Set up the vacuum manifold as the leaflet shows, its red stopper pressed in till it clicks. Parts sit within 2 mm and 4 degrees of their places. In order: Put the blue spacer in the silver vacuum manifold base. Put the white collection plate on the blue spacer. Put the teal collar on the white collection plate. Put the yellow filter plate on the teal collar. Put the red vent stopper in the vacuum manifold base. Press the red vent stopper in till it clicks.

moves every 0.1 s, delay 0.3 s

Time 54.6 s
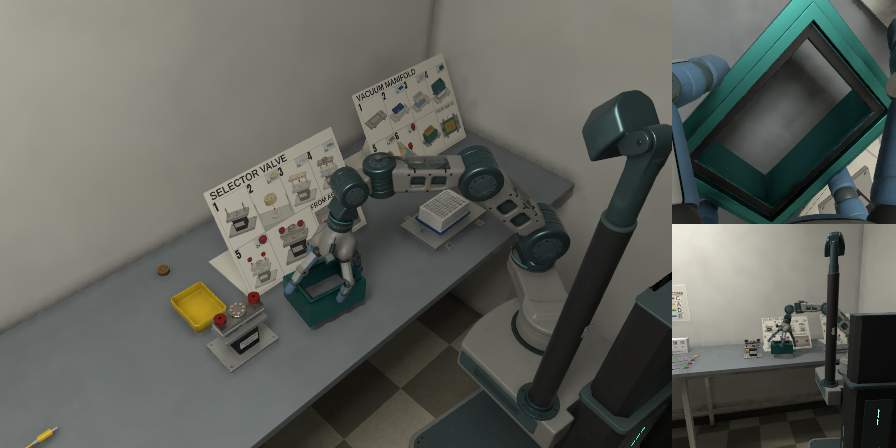C542 R496750487479597488449500586113t500435657i600500655m500566658r400500655e581686504

R525482522500524500500
R525484522500525500500
R525486522500525500500e525495497
R525486522501524500500e523495496
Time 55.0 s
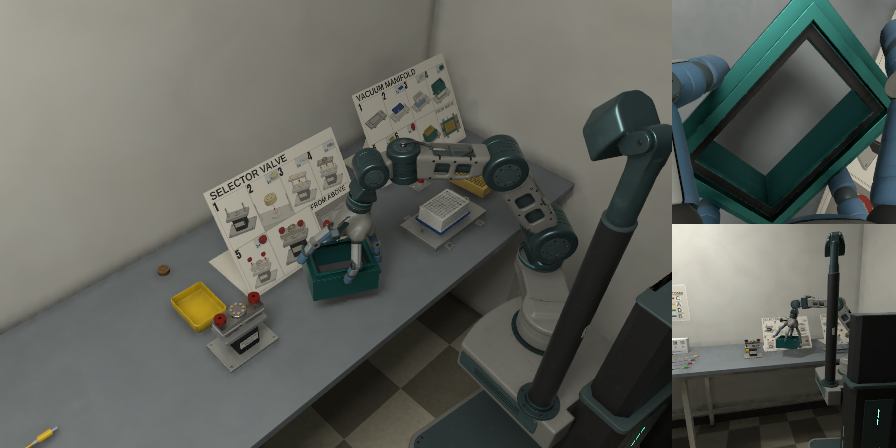C542 R506743496476597495481500598113t500435657i597500656m500566658r403500656e594680505

R526487522501524499500
R524488521500524500500
R524489522500525500500
R525489522500525500500
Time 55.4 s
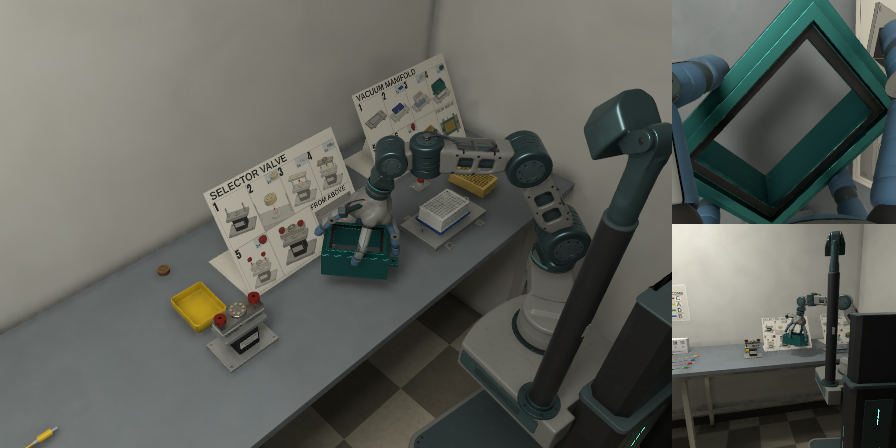C542 R517738506476597504518500598113t500435657i597500656m500566658r403500656e604677504

R525490522500525499500
R525491522501524499500
R524491522501524499500
R524492521501524500500
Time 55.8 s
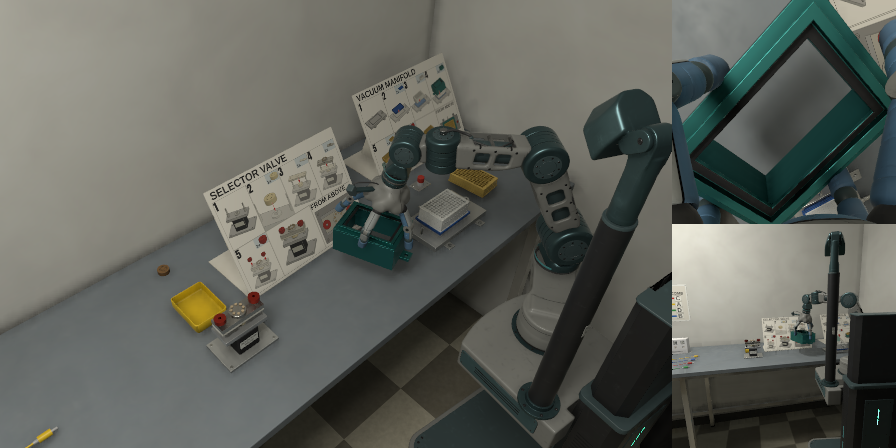C542 R527735516479597512553501585113t500435657i597500656m500566658r403500656e611674503

R524493522500525500500
R525494522500525499500
R524494522501525499500
R523495521501524499500
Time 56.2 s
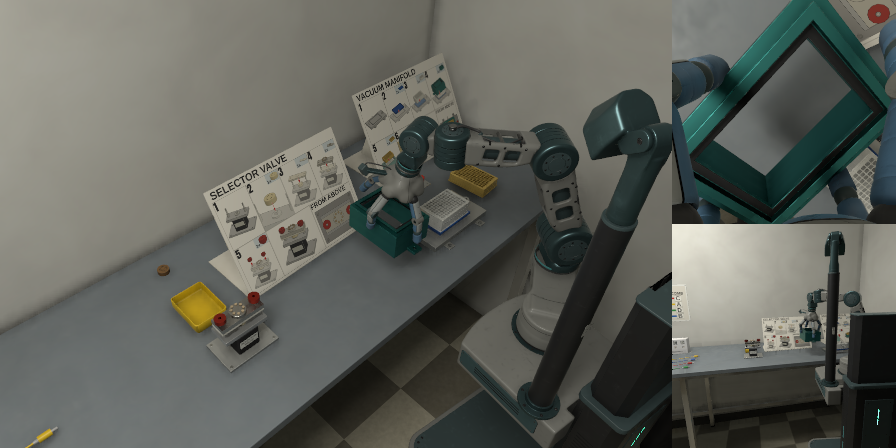C542 R537732526485597518580501560113t500435657i597500656m500566658r403500656e615673504

R524495522500524499500
R524496523500525499500
R524497523501525499500
R524498522501525499500
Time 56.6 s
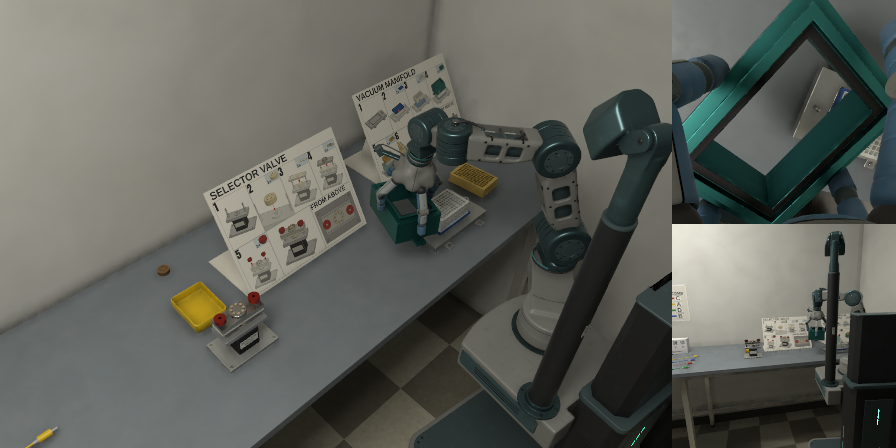C542 R547730535493597522596501527113t500435657i597500656m500566658r403500656e615672505

R524499522501525499500
R524500522500525499500e500498507
R523500522500524499500e502496505
R524501522500524499500
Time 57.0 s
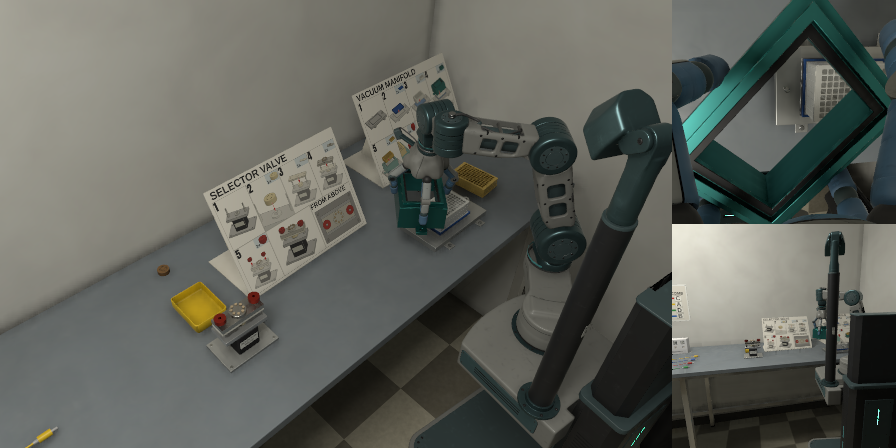C542 R558730545502597524599501490113t500435657i597500656m500566658r403500656e614671507

R523503522501525499500
R524505523501525499500
R524508523500524499500
R521510519500521500500
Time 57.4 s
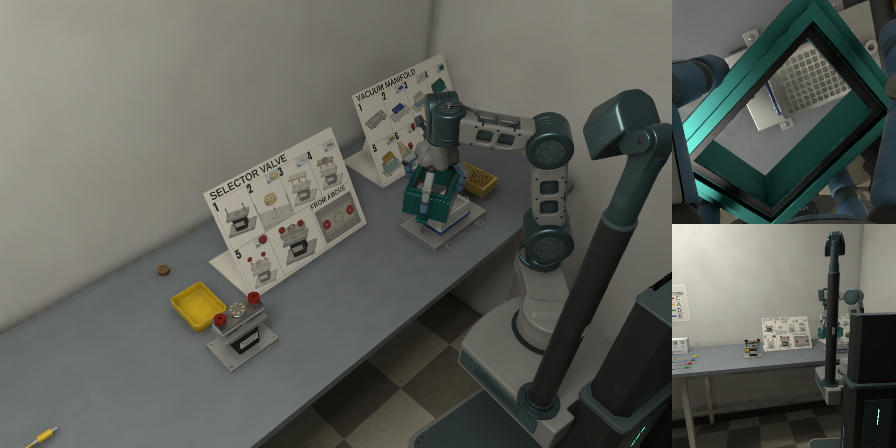C542 R568731555510597521589500454113t500435657i597500656m500566658r403500656e614670510

R515513513501515500500
R509512507501509500500
R504511503
R501508500
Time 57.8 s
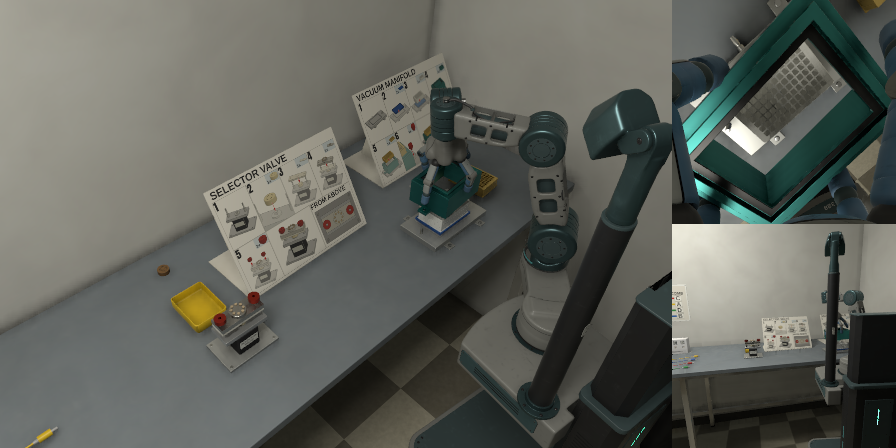C542 R577736563517597517571500429113t500435657i597500656m500566658r403500656e614672514

R500505498
R499502499
R500500499
hold
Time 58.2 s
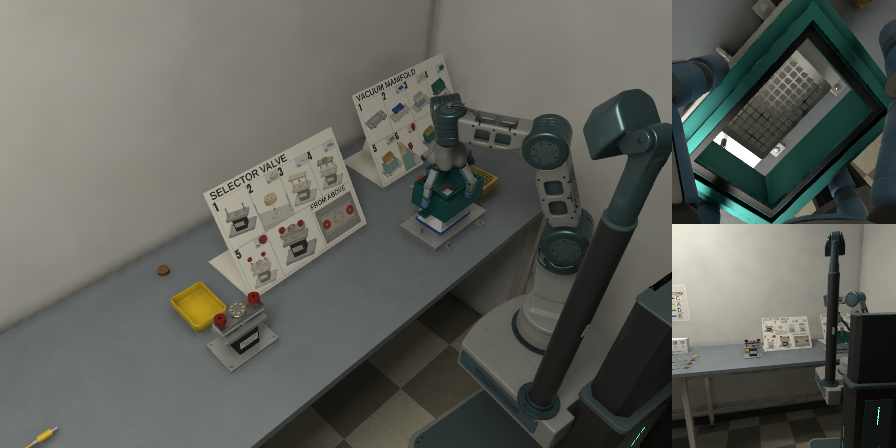C542 R578741564518597517568500427113t500435657i597500656m500566658r403500656e616674514

hold
hold
R500498500
hold
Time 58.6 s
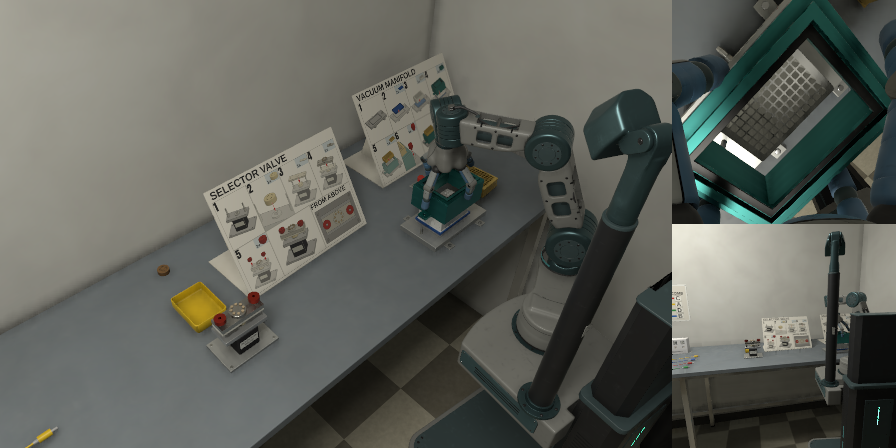C542 R578741564517597517569500427113t500435657i597500656m500566658r403500656e617674514

hold
hold
R500503498
R499509498
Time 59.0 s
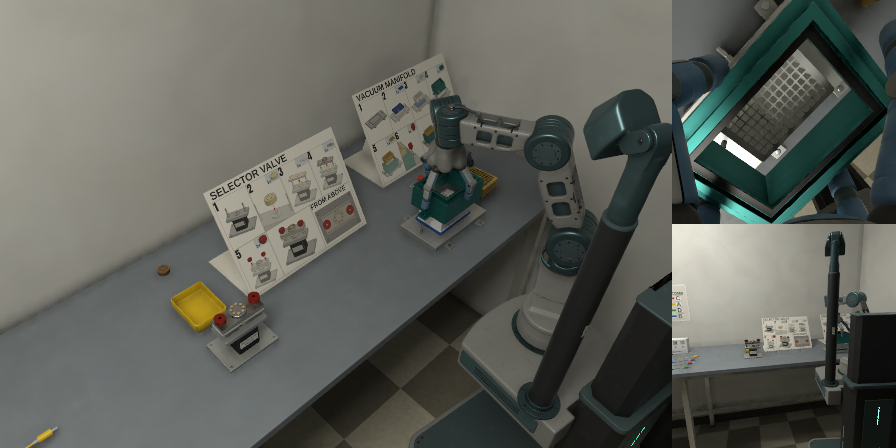C542 R578742564517597517569500427113t500435657i597500656m500566658r403500656e617674514

R500513498
R500513498
R500510499e507500498
R500506499e504500499
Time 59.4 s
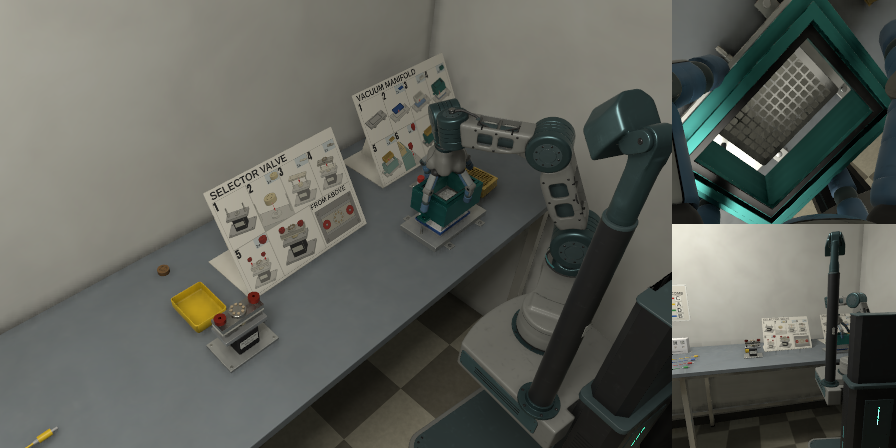C542 R578746564518597517569500427113t500435657i597500656m500566658r403500656e618676513

R500503499e502501499
R500501499501501500500e501502498
Re501498499
R500498500500500500500
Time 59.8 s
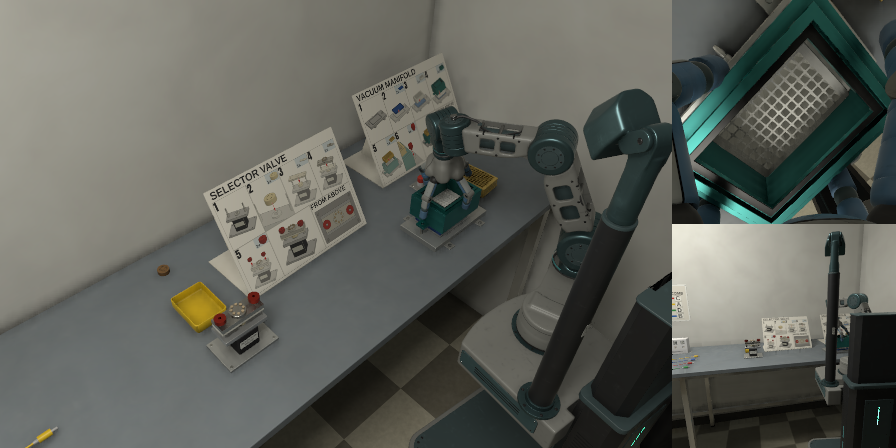C542 R578751564518597517569500427113t500435657i597500656m500566658r403500656e620677513

hold
hold
hold
hold
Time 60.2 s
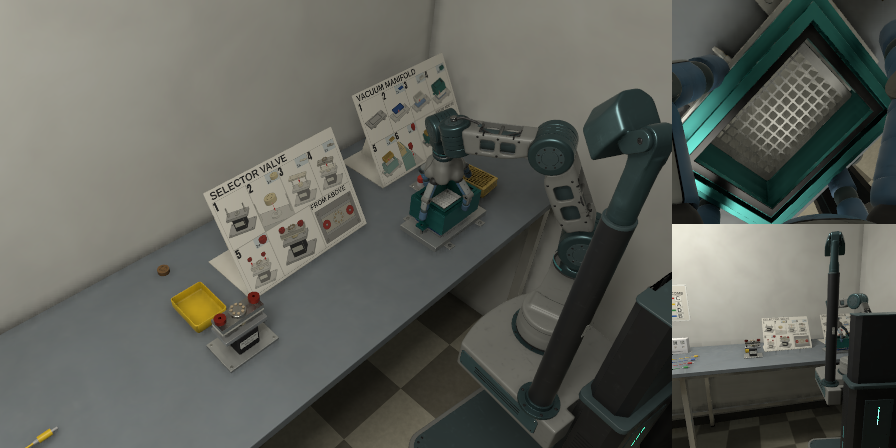C542 R578751564518597517568500427113t500435657i597500656m500566658r403500656e620677513

hold
hold
R500498499
R500500499500499500500
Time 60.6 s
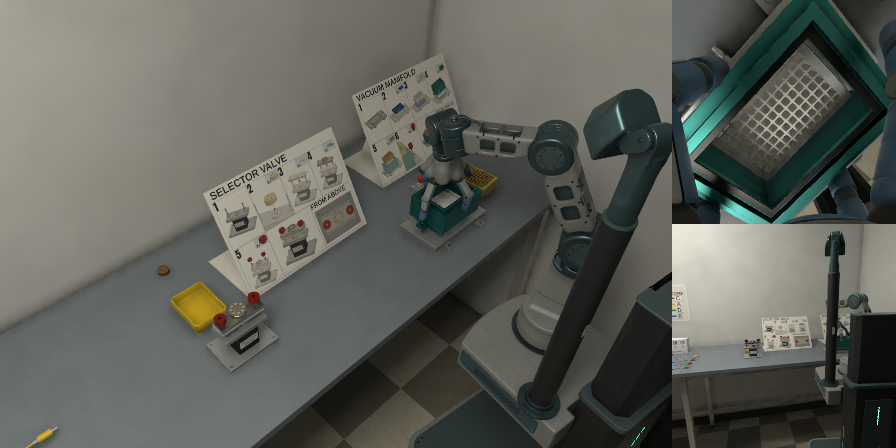C542 R578751564518597517568500427113t500435657i597500656m500566658r403500656e620677513

R500501499
R500502499
R500502500
R500501499
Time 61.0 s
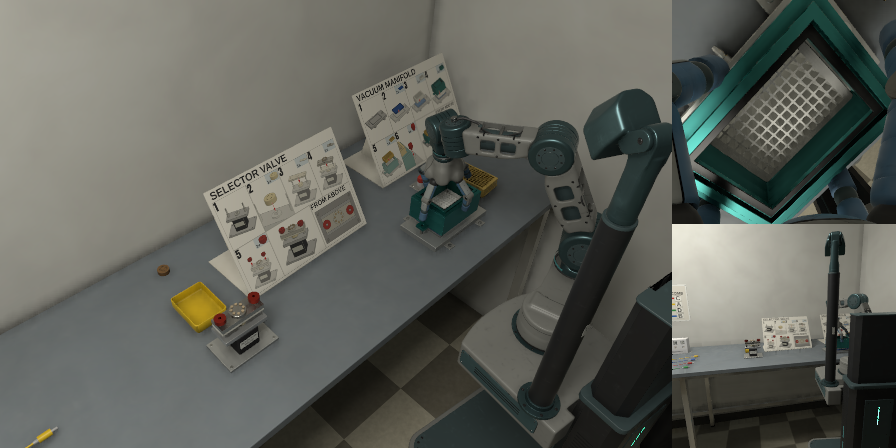C542 R578752564518597517569500428113t500435657i597500656m500566658r403500656e620677513

R500501499
R500501499
R500501500
R500501500
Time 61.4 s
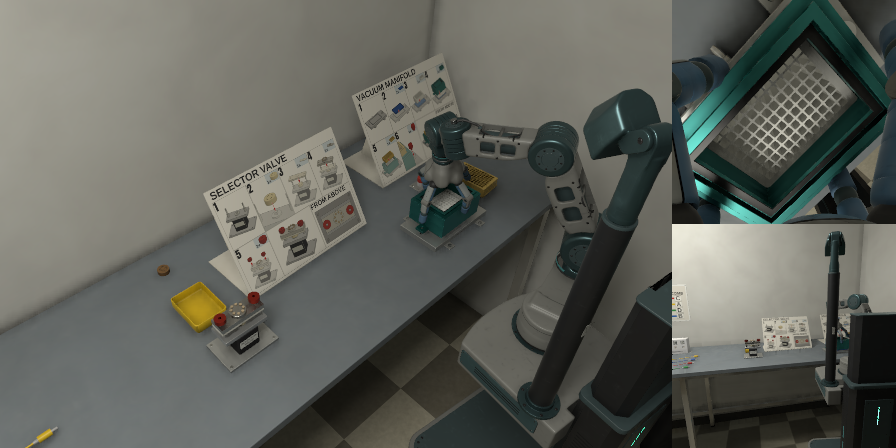C542 R577754564518597517569500428113t500435657i597500656m500566658r403500656e620678513

R501501499
R501502499
R500502499
R500500499
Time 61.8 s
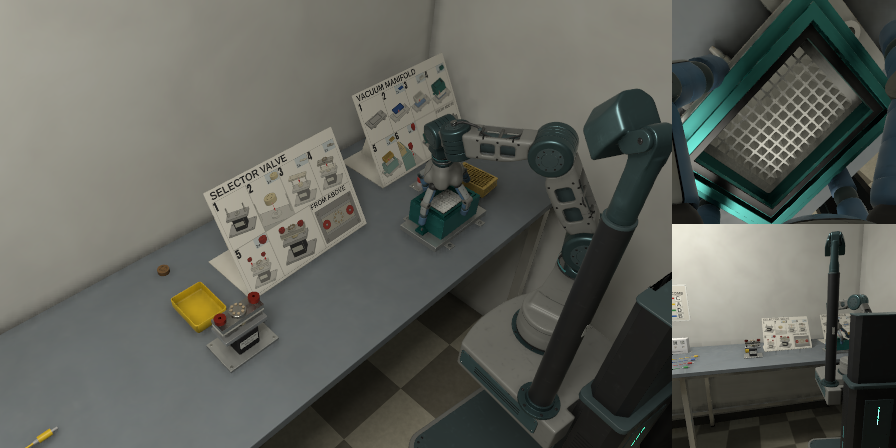C542 R578756564518597517569500427113t500435657i597500656m500566658r403500656e620678513

R500498499
hold
hold
R500500500t500518499m500472497
Rt500499500m500499500
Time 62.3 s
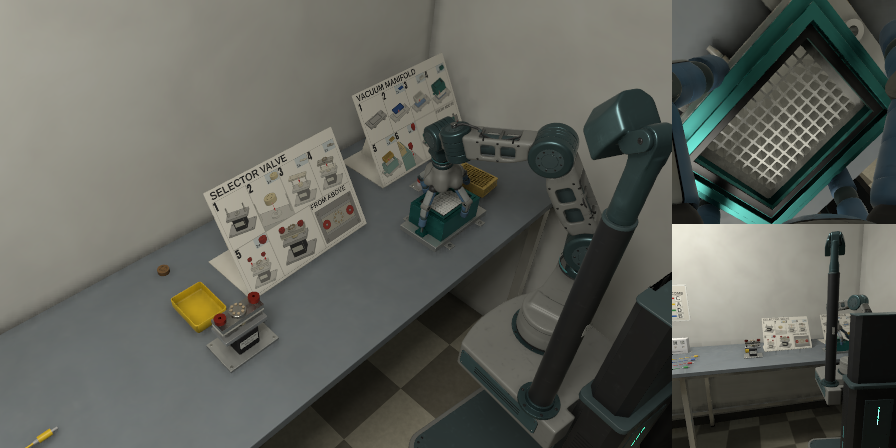C542 R578758564518597517569500427113t500435657i597500656m500566658r403500656e620679513

R500500499t500498500m500502500
Rt500496500m500504500
Rt500490500i508500496m500510500r492500496
Rt500483500i514500492m500516500r486500492
Rt500487500i515500491m500512500r481500488
Rt500494500i517500488m500506500r483500489
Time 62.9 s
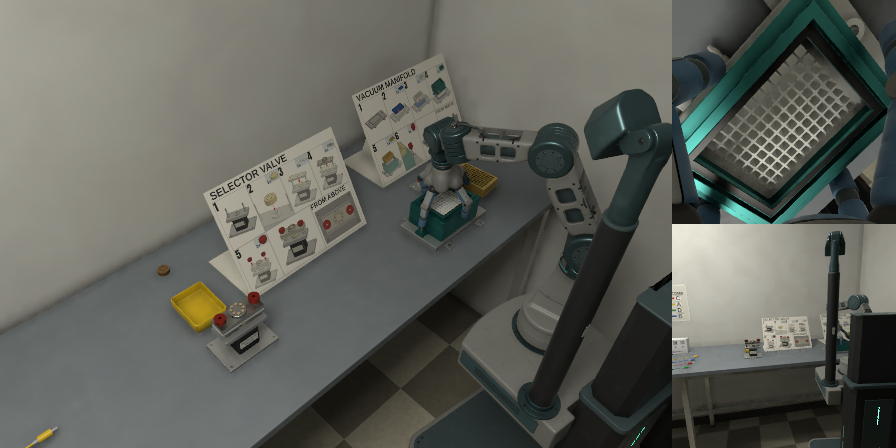C542 R578758563518597517569500428123t500429657i598500655m500571657r402500655e620679513

Rt500501500i514500490r487500491
Ri511500492r491500493
Rt500501500i507500495r495500495
Rr497500497
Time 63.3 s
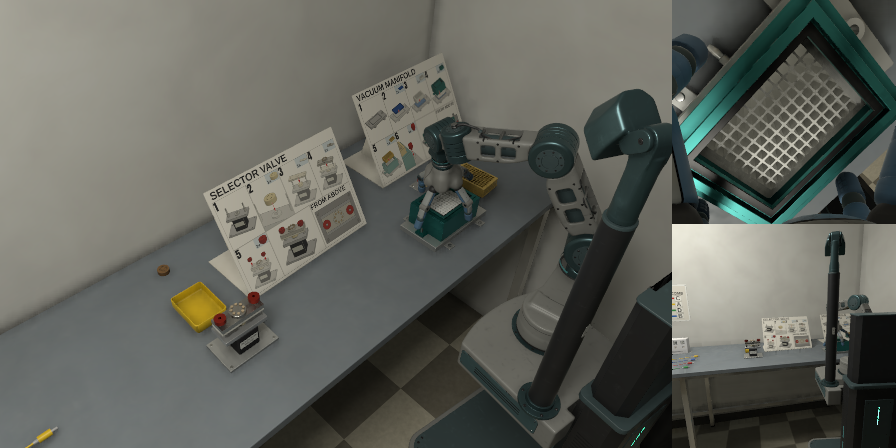C542 R578758563518597517569500428146t500417657i617500644m500582658r382500643e620679513

Rr498500498
R500499500
R500495500
R500487500
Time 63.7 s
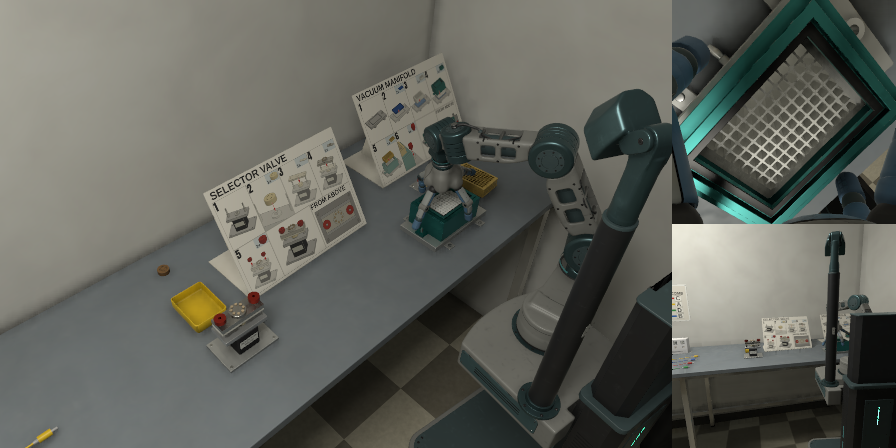C542 R578758563518597517569500427145t500418657i624500638m500582658r377500638e620679513

R501478501
R502471502
R504468506
R506469511
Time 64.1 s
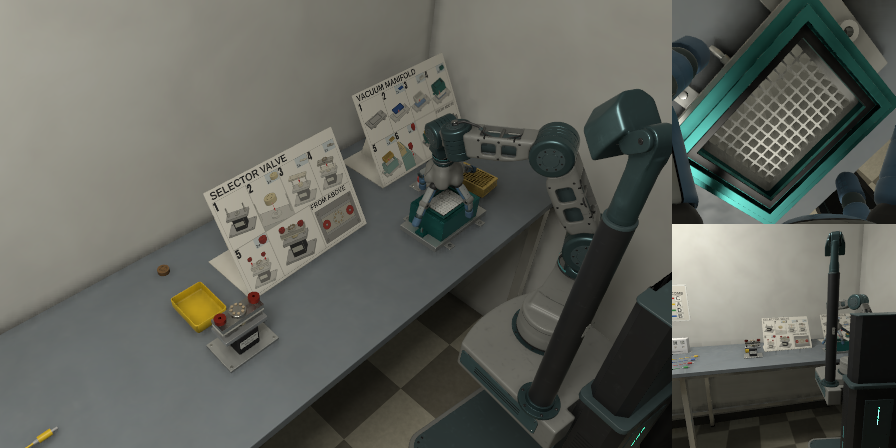C542 R578752564517597517569501428145t500418657i624500638m500582658r376500638e620677513

R508476514
R509485515
R509493512
R506497509
